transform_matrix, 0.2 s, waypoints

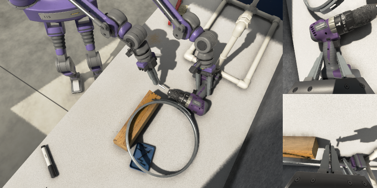R 540 384 54, 38 32 -87, -64 77 0, 4. L 618 586 32, 45 5 -89, -69 -61 -39, 40. Camera 1011 191 927, -43 12 -89, 21 98 3
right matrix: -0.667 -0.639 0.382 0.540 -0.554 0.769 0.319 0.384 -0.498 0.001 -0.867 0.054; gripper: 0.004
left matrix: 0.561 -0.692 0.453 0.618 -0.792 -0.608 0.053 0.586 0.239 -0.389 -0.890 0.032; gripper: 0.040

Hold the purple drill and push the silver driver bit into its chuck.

right matrix: -0.668 -0.640 0.381 0.549 -0.555 0.769 0.318 0.394 -0.496 0.001 -0.868 0.043; gripper: 0.000
left matrix: 0.565 -0.692 0.449 0.618 -0.790 -0.611 0.052 0.586 0.239 -0.384 -0.892 0.025; gripper: 0.031
